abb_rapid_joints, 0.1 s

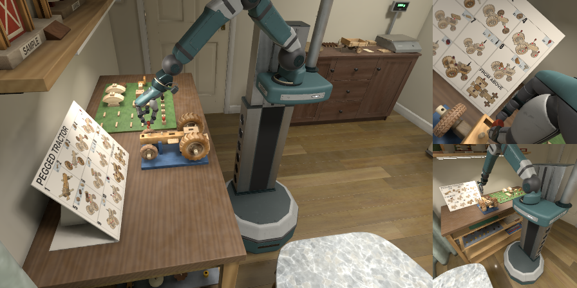R joints 79 39 96 8 8, 199 -619 1007, 8 2 -100, 7 -100 -1, 2, tips 15 34 124, 16 58 126, 7 44 63. Torso joints 719. Base. Camera 1112 -549 1560, -78 18 -59, 19 98 4
MoveAbsJ [79.2,39.5,95.8,8.2,8.3], vmax, fine, tool0;
g_MoveTo 1.7;
Set_thumb [15.4,34.5,123.8];
Set_index [16.4,58.3,125.5];
Set_middle [6.8,44.1,63.0];
Set_torso [718.7];
Set_base [0.0,0.0,0.0];

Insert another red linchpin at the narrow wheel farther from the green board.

MoveAbsJ [76.3,41.3,92.3,9.6,8.8], vmax, fine, tool0;
g_MoveTo 0.0;
Set_thumb [16.0,43.1,121.5];
Set_index [17.7,49.4,122.3];
Set_middle [6.8,44.1,62.8];
Set_base [0.2,0.0,0.0];
